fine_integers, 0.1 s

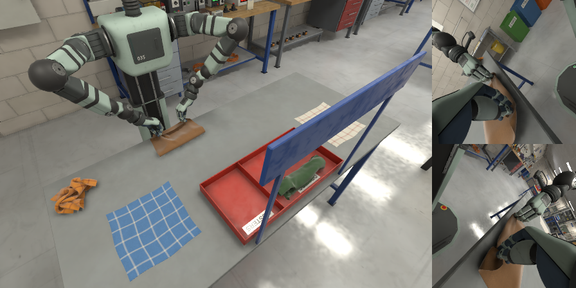R 277 -106 40, 11 -1 -99, -2 100 -1, 0, tips 11 41 104, 15 51 106, 3 52 104, -11 45 102. L 261 63 44, 10 1 -100, -7 100 0, 0, tips 13 -40 104, 18 -51 105, 4 -48 105, -11 -43 102. Base. Camera 1086 -309 770, -57 40 -72, 58 82 -1
27685,-10620,4029,-367,30359,-154,0,1121,4147,10371,1486,5114,10593,266,5172,10385,-1051,4473,10162,26138,6335,4381,-1044,30429,67,0,1304,-4019,10425,1794,-5059,10526,396,-4805,10518,-1077,-4346,10232,0,0,0

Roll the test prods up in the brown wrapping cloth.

27640,-10614,3786,-370,30361,-150,0,1572,6688,8994,1669,3085,9766,340,4666,10223,-1052,4466,10164,26155,6255,4045,-1041,30427,69,0,1580,-6644,9026,1676,-3448,9894,417,-3978,10133,-1077,-4339,10233,-3,-4,0
